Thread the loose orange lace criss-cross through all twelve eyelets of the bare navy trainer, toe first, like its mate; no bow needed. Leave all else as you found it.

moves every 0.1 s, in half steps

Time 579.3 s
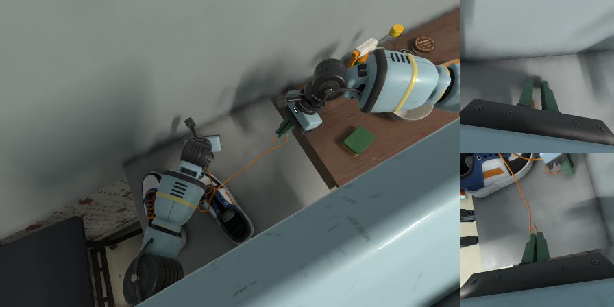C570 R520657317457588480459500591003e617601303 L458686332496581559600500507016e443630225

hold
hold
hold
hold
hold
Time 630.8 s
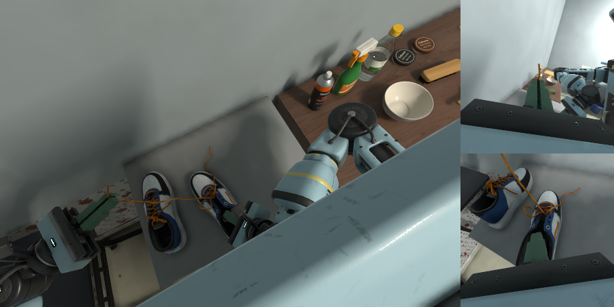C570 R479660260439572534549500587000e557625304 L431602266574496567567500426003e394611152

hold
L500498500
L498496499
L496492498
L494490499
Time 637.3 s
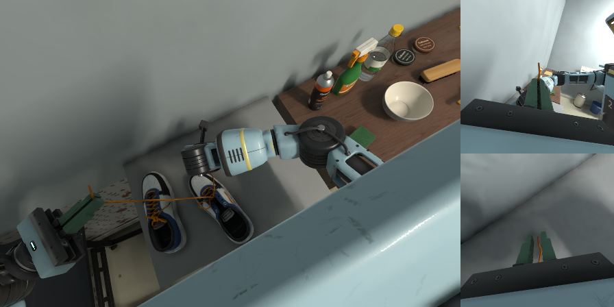C570 R460682322497585553600500505016e538623296 L428596265574496567568500426003e394609151

R499502502500506500500
R500508504500514500500
R498510504500516500500
R501510503500514500500
R500510500500510500500
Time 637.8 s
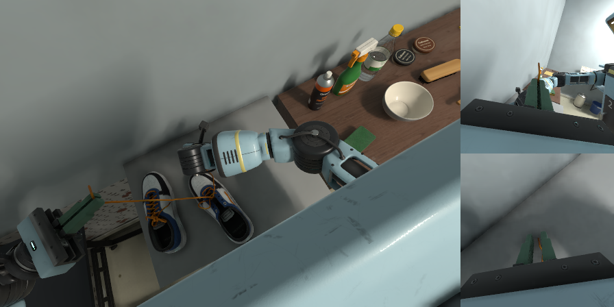C570 R460684323503585553600500494016e535624294 L428596265574496567568500426003e394609151

R500512500
R500510500
R500510500
R500510500
R500500500
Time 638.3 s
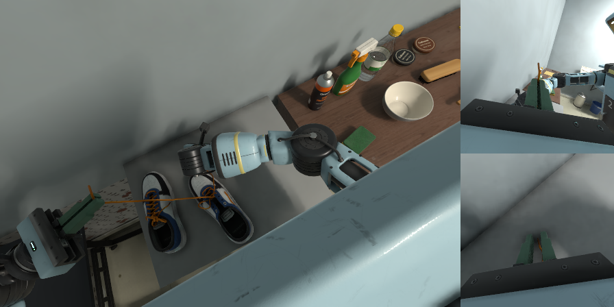C570 R460686323504585553600500493016e534625293 L428596265574496567568500426003e394609151

hold
hold
hold
hold
hold
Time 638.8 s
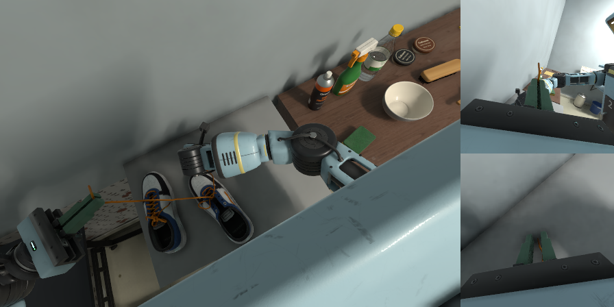C570 R460686323504585553600500493016e534625293 L428596265574496567568500426003e394609151

hold
R500500500500500500490
hold
hold
hold
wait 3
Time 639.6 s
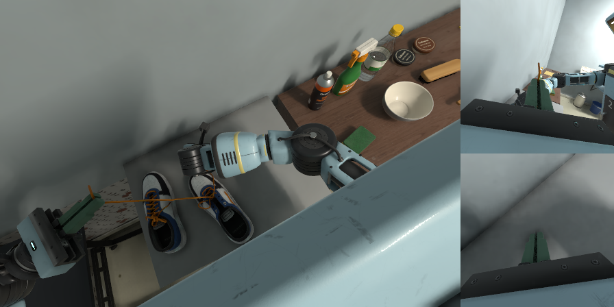C570 R460686323504585553600500493003e534625293 L428596265574496567568500426003e394609151

hold
R510476507502504501500
R521454515502508501500
R542448528504514502500
R562458537507520499500
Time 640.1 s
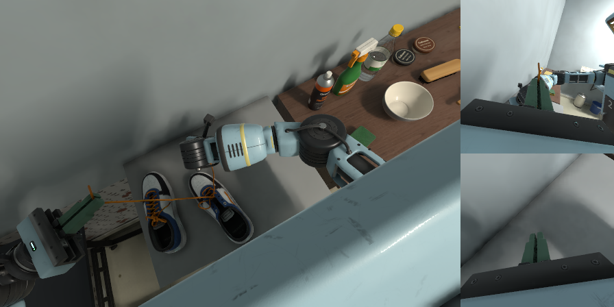C570 R467677328507584554599501485003e538622297 L428596265574496567568500426003e394609151

R583468545508522497500
R593476546508524497500
R601486541508526497500
R602494533505530498500e565488527
R601498527504532497500e561480525
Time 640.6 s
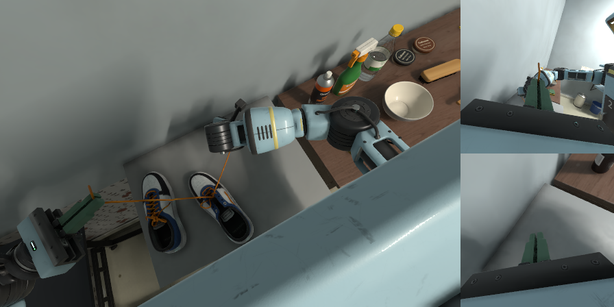C570 R490673337521580556594501465003e555620305 L428596265574496567568500426003e394609151

R591498524504530497500e553484519
R571502523501520498500
R546498524500510500500
R521500515
R506500505
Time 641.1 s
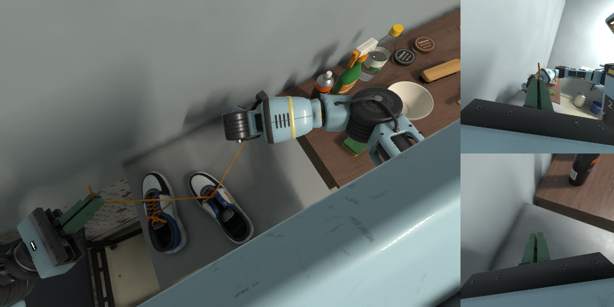C570 R506672343530579554587501451003e566617308 L428596265574496567568500426003e394609151

hold
hold
hold
hold
hold
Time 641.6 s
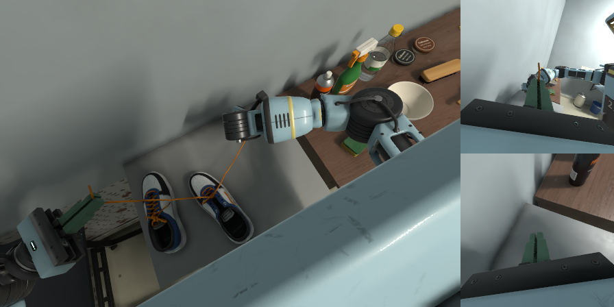C570 R506672343530579554587501451003e566617308 L428596265574496567568500426003e394609151

hold
hold
hold
R501500503
R504500506
R506500510
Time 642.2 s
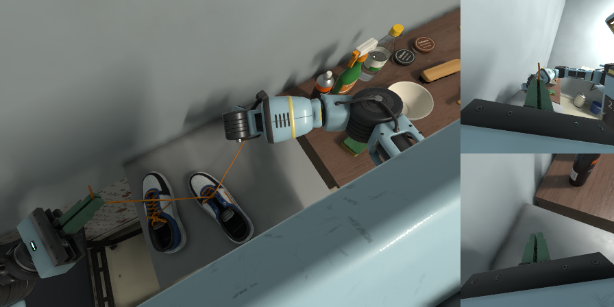C570 R506672344530579554587501451003e566617308 L428596265574496567568500426003e394609151

R505502512
R505502512
R506502510
R507500508
R506500510
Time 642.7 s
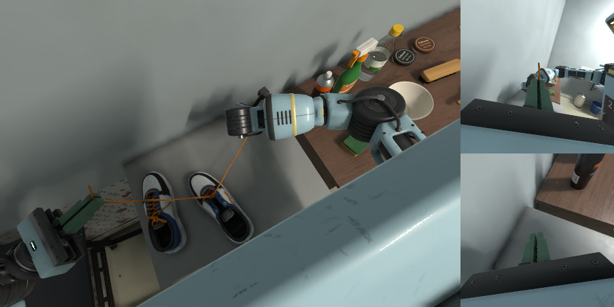C570 R508673346530579554587501451003e567617308 L428596265574496567568500426003e394609151

R506500510
R506502510
R504502509
R506502510
R506500510
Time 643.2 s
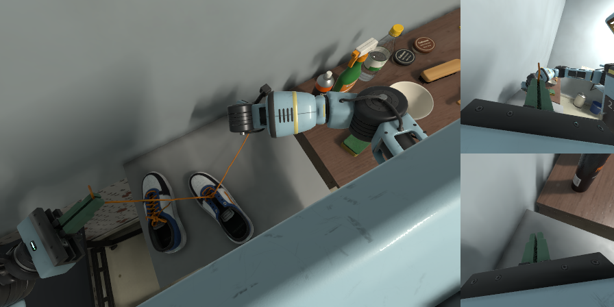C570 R509673349530579554587501451003e568617309 L428596265574496567568500426003e394609151

R506500510
R504500509
R506500510
R506500510
R506502510
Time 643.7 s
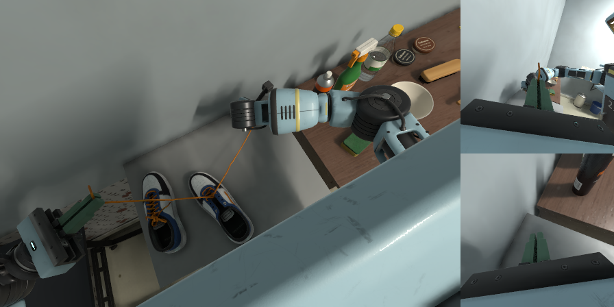C570 R511673352530579554587501451003e569617309 L428596265574496567568500426003e394609151

R504502509
R504502509
R504500506
R503500504
hold
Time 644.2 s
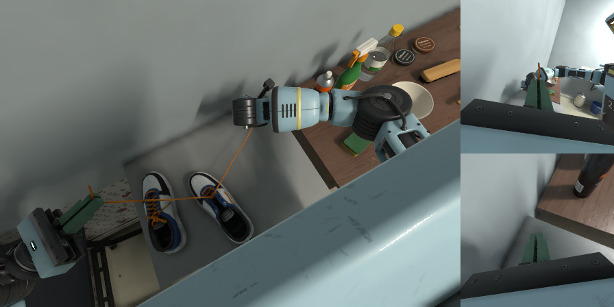C570 R512673354530579554587501451003e570617309 L428596265574496567568500426003e394609151

hold
R501500503
R502500505
R505500507
R504500509
R504502509
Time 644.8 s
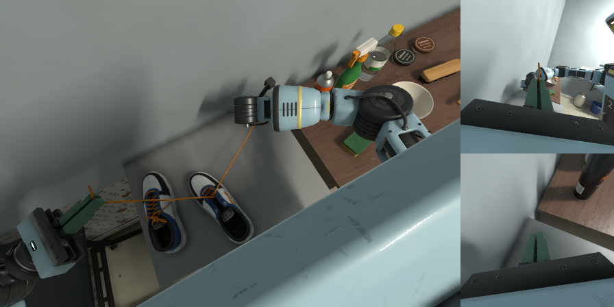C570 R513674355530579554587501451003e570617309 L428596265574496567568500426003e394609151

hold
R502500501
hold
hold
hold
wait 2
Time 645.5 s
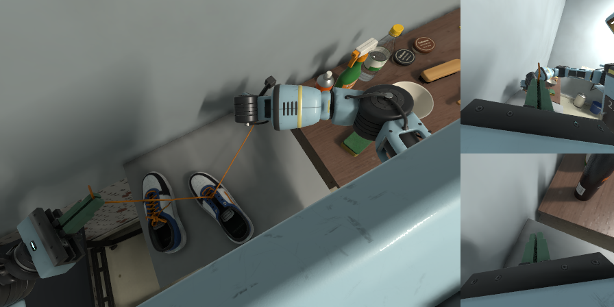C570 R513674356530579554587501451003e571617309 L428596265574496567568500426003e394609151

hold
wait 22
R499504497
R494520490496500503500
R489538481491500504500
R488542480491500504500
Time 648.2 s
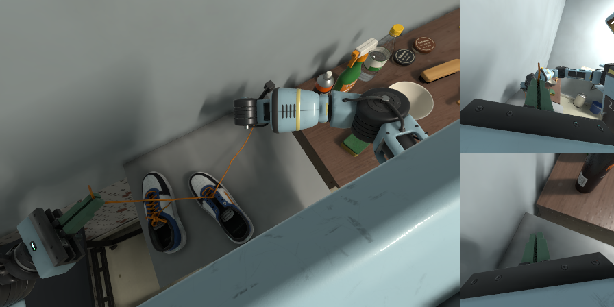C570 R511679353528582550587500450003e570619309 L428596265574496567568500426003e394609151

R490538484493500505500
R493530487494500504500
R496526491494500504513
R496516495
hold
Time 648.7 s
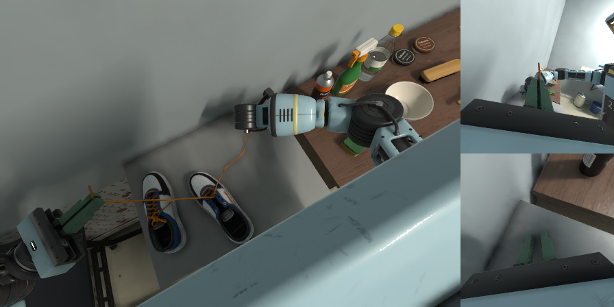C570 R510685351526585547587501450016e569622307 L428596265574496567568500426003e394609151

hold
hold
hold
hold
hold
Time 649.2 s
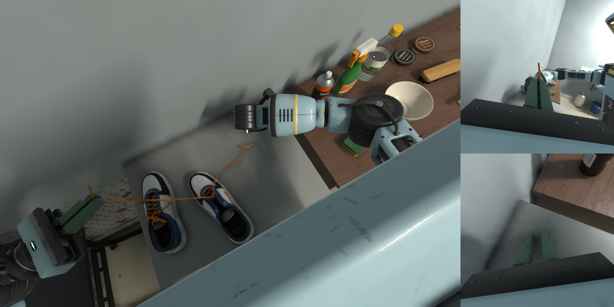C570 R510685351526585547587501450016e569622307 L428596265574496567568500426003e394609151

hold
hold
hold
hold
hold
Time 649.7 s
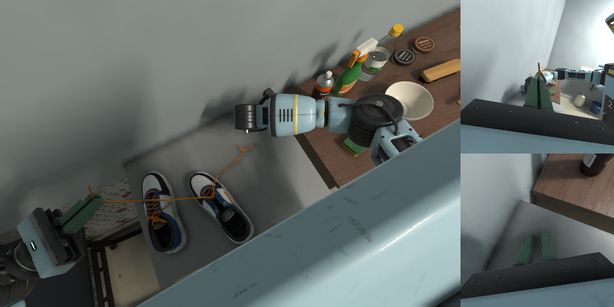C570 R510685351526585547587501450016e569622307 L428596265574496567568500426003e394609151

hold
hold
hold
hold
hold
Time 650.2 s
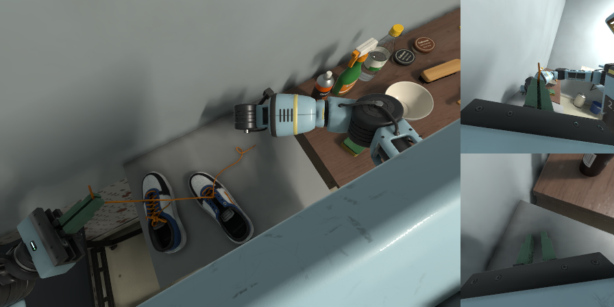C570 R510685351526585547587501450016e569622307 L428596265574496567568500426003e394609151

hold
hold
hold
hold
hold
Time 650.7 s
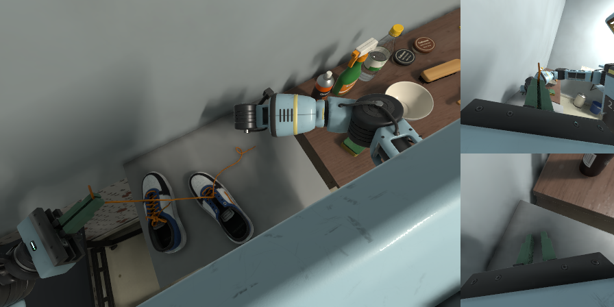C570 R510685351526585547587501450016e569622307 L428596265574496567568500426003e394609151

hold
hold
hold
hold
R499494497498498499500 L499506502499500502500
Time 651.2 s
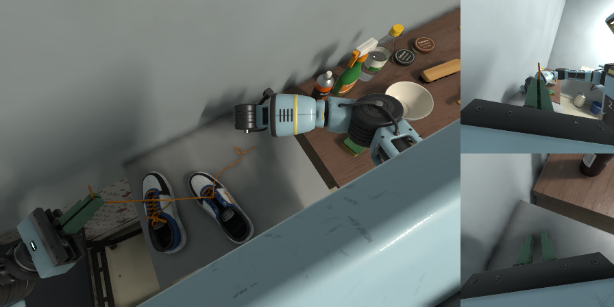C570 R510685351526585547587501451016e569622307 L428596265574496567568500426003e394609151

R496466487498494499500 L499536511490500511500
R490436475500490500484 L499568520480498521500
R487426464500482500500 L501582521476498526500
R486432452500476500500 L502584519476498526500
R484438440500470500500e523468507 L507582517476498526500
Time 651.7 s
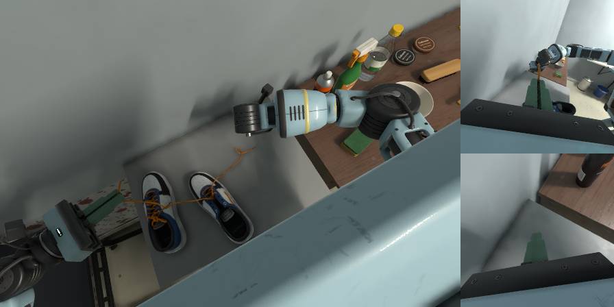C570 R507671343520585550593501462000e573616309 L428613269572520567568500427003e394607155

R483442428500466500500e521470507 L512580515475498527500
R484446418498466499500e515474506 L516574513475498527500
R484452409498466499500 L518576509475498527500
R480458404500464500500 L519572507475498527500e501472530
R479464401498464499500 L521572507475500527500e502470535
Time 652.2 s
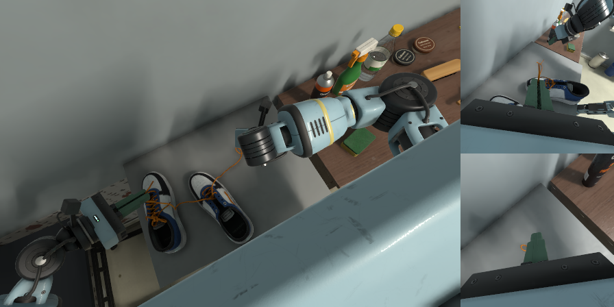C570 R503656318501584554600501497000e577610311 L432635272561554558569500428003e394602162

R475474404498464499500 L527570500477504527500e504474540
R471480404498464499500e470480501 L536572491477508527500
R468486400496464498500e457468500 L547570479477510527500
R464486396496464500500e446472495 L555562472478514525500
R461490392496464500500e437470492 L549548478478518520500
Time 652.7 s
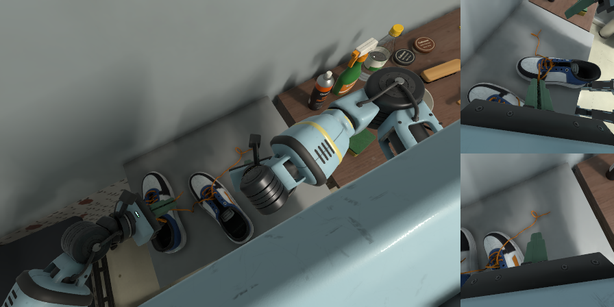C570 R495651291484585549595500530000e567605310 L443653267550577539562500422003e395596172

R459490396498464499500e433470490 L540530492480520517500
R462494408496464498500e438484486 L532524499478524511500
R464496421498464499500e449494485 L527514500478528509500
R468496441501466503500 L526510502478528507500
R469498455505466507500 L523508503479528505500
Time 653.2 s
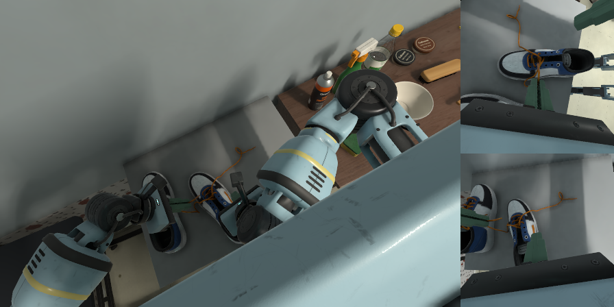C570 R485649270469585542581500559000e552600307 L451658267548587512543489410003e400593188

R473502466508468511500 L518508500478528504500
R473502473511468513500 L513504500479526505500
R475504478513468514500 L509502500487516503500
R480506478512468515500
R483508480511470513500 L498500499500502500500
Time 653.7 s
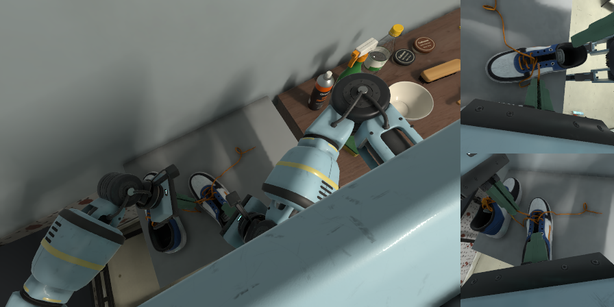C570 R479651263447576538559501580000e551602306 L453658267546588494529478407003e406594199

R486514484510474512500
R497538487505484507500e506522501
R510558489e503534499
R511544492e501528498
hold
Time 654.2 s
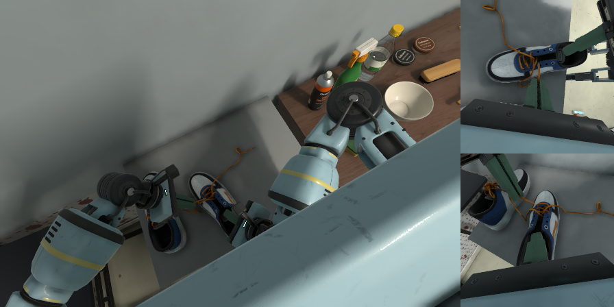C570 R479660261440572535551501586000e552608306 L453658267546588494529478407003e406594199

hold
R500500500
hold
hold
R499514497 L498504499499512506500
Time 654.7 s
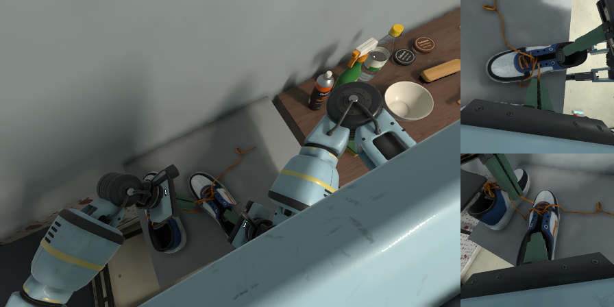C570 R479660260440572535552501586000e552608306 L453658267546589493528478407003e406594199

R499528493 L496508498500524513500
R502532492 L497510501499530515500
R505524494 L497510501499530515500
R505514496 L497510501499530515500
L498510499501528516500
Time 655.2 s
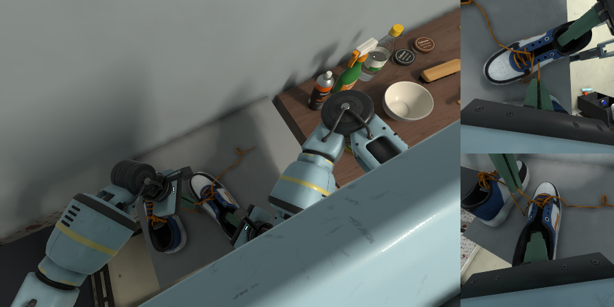C570 R480666259440572535552501586000e551613305 L452661267532593483507479402003e411593206

L503510504501528516500
L510510507499528515500
L508506506500518509500
hold
L498500499500500500500
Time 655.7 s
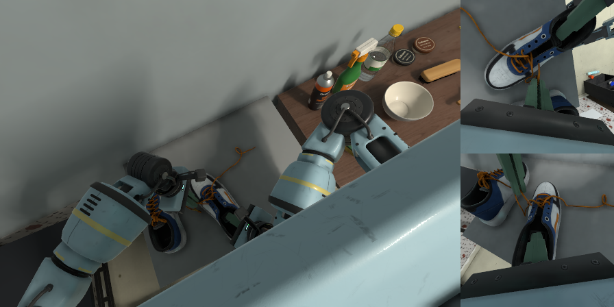C570 R480666259440572535552501586000e551613305 L453662268518596478491479403003e415591211

hold
hold
hold
hold
hold
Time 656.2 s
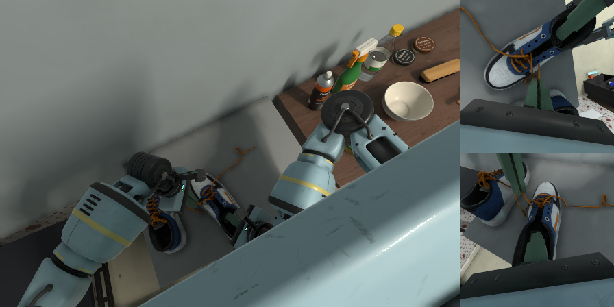C570 R480666259440572535552501586000e551613305 L453662268519596478491479403003e415591211

hold
L502502501
L503502504
L503502504
L504502502
